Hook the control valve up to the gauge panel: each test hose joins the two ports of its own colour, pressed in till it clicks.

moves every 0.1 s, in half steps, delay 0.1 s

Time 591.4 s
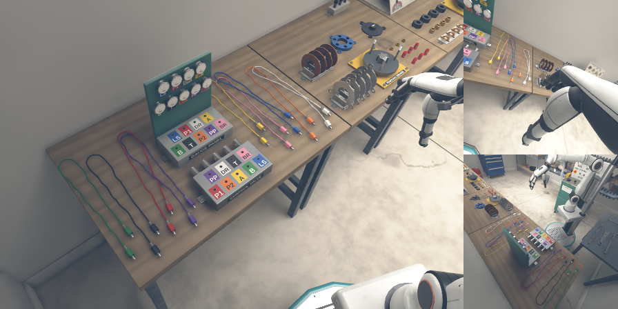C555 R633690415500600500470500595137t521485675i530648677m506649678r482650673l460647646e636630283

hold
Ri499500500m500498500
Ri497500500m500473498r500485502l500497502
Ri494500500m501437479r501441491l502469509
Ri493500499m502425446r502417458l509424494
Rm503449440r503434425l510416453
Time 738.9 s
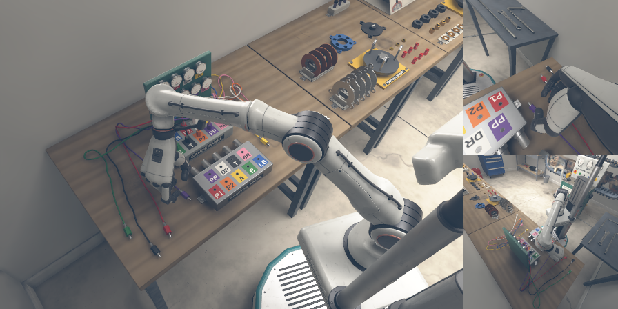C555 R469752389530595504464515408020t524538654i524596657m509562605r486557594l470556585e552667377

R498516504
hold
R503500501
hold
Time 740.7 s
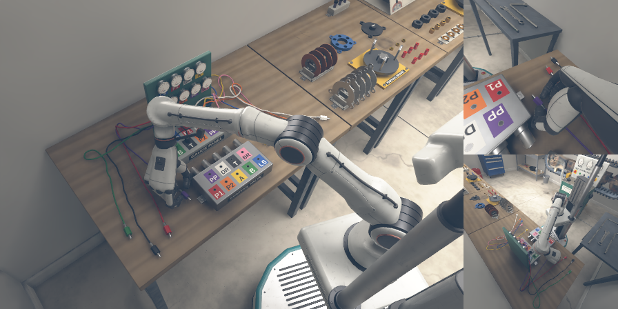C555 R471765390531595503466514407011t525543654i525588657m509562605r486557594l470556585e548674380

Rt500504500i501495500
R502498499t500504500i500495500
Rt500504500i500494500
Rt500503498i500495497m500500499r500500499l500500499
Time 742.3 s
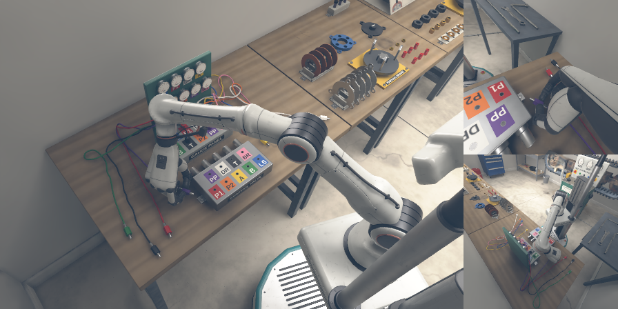C555 R471761390527596504467513407000t524549655i526579656m509562591r486559581l469559573e551669379

R518422503508490540500t502513493i502489494
R519426504508490547500t502515493i502488494r500502499
R522426505509488551500t503516492i503487493
R522424505508486554500t503517492i503485492
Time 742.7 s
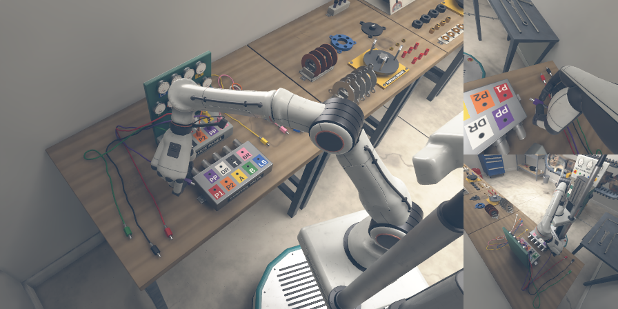C555 R472747391504599510469510405002t524549655i526579656m509564589r485560580l469559572e567650373

R522424505509486556500t503517491
R523426507511486555500t503519490i503483490
R529430508511486555500t503516492i503486492m500501499r500501499l500501499
R532434510511486555500t502512494i502490495
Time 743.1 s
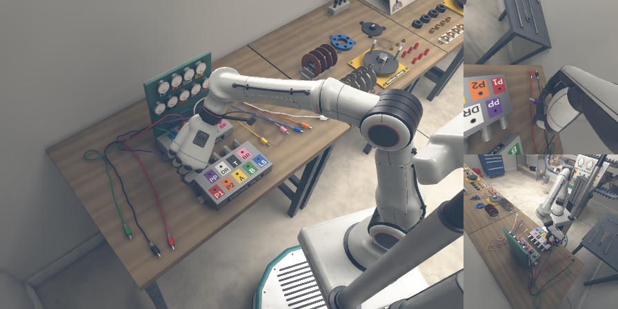C555 R475729393458589515476505403002t524549655i526579656m509564589r486561579l469559572e589636365

R548450520510486553500t502514493i502488493
R564470526509486551500t502517491i502485491
R571508531509486551500t503520490i503483490m500499501l501499501
R569542530509486549500t504522488i504481488
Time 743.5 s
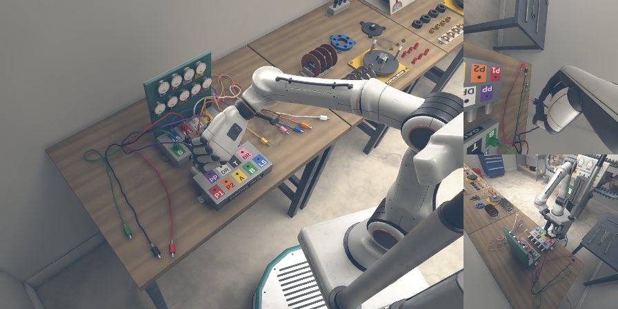C555 R483716397424563515484504401002t524549655i526579656m509565588r486561579l468560571e605630358

R545572523509488541500t504524487i501478486
R521586515508492535500t504525485i498478485
R501582506505494523500
R492562503504496514500t505523487i504479487
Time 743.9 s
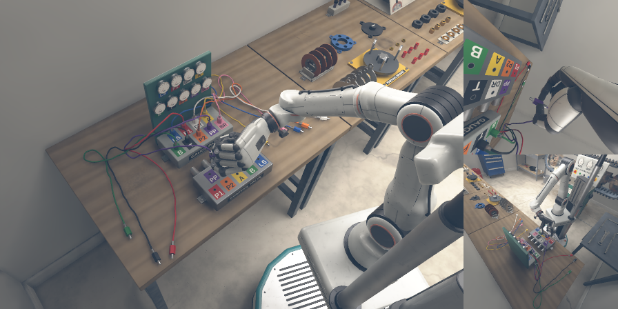C555 R492725402408537511490506401001t524549655i527579657m509564589r486561579l469559572e602633367

R489538502501498506500t505525485i505477485
R491520501
hold
hold
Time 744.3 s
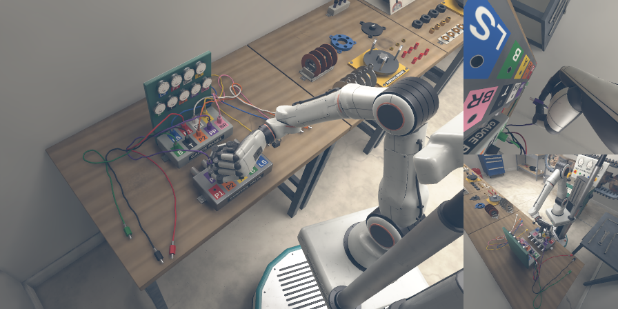C555 R490738403404527509492507401001t524549655i526579657m509564589r486561579l469559572e595637375

R503498498
hold
hold
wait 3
R503510501501500502500
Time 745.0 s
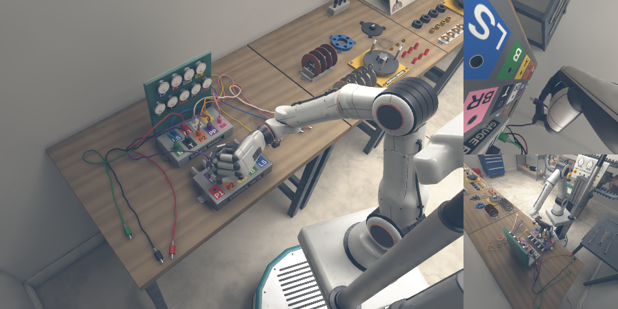C555 R490738403404528509492507401001t524549655i526579657m509564589r486561579l469559572e595637375

R503524501500500504500
R503532501499498506500
R504528500
R504516500499500503500
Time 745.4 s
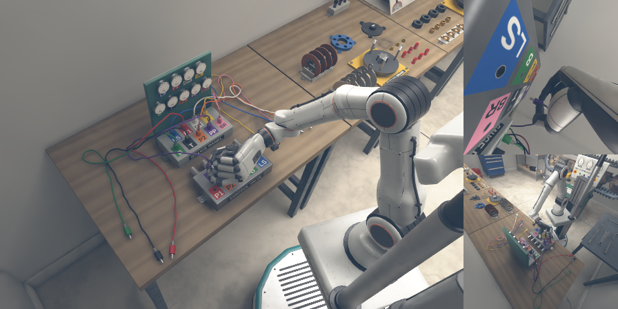C555 R489742403404526509493507400001t524549655i526579657m509564589r486561579l469559572e593639379

hold
hold
hold
hold
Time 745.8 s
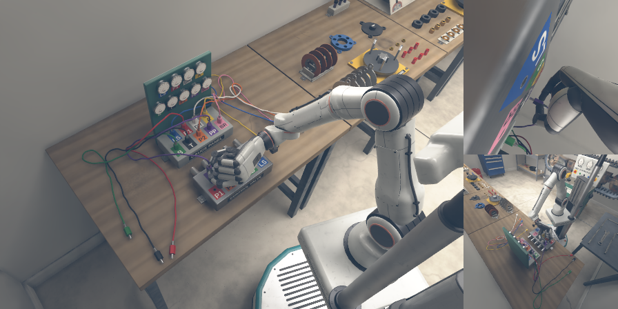C555 R490744403403524509493506400001t524549655i526579657m509564589r486561579l469559572e592640381

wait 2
R503506498
R503516498501500497500
R504520500
R504516500500500500500
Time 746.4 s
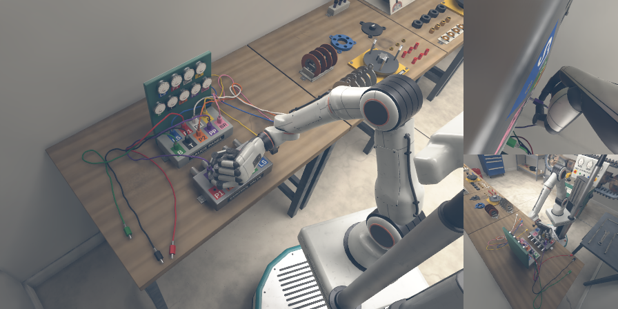C555 R490746403404526509493506400001t524549655i526579657m509564589r486561579l469559572e591641381

R504512500
hold
hold
hold
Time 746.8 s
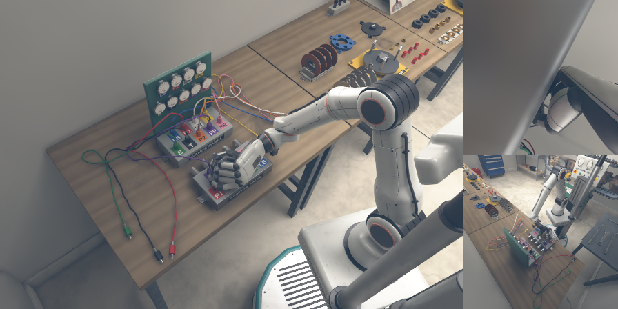C555 R490748403404525509493506400001t524550655i526579657m509564589r486561579l469559572e590641383

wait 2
R504504500
R504506500
R504512502
R504518502
